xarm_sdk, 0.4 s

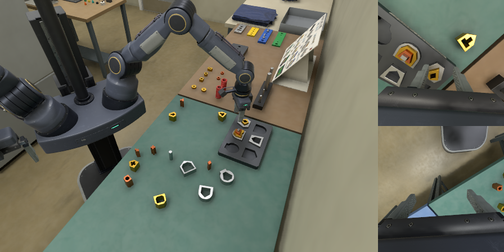R 352 -272 240, 0 0 -100, 0 100 0, 110. L 429 550 71, 1 3 -100, -90 43 0, 51. Base. Camera 950 -57 807, -58 38 -72, 55 83 -1
right.set_servo_cartesian([352.2, -272.2, 239.7, -180.0, -0.1, -180.0])
right.set_gripper_position(850)
left.set_servo_cartesian([429.2, 550.1, 70.6, 180.0, 1.9, -115.4])
left.set_gripper_position(397)
base.move(0.0, 0.0, 0.0)

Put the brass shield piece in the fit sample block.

right.set_servo_cartesian([351.9, -272.6, 239.8, -180.0, -0.1, -180.0])
left.set_servo_cartesian([360.4, 518.1, 63.6, 180.2, 0.1, -114.2])
left.set_gripper_position(415)
base.move(0.1, -0.1, 0.0)
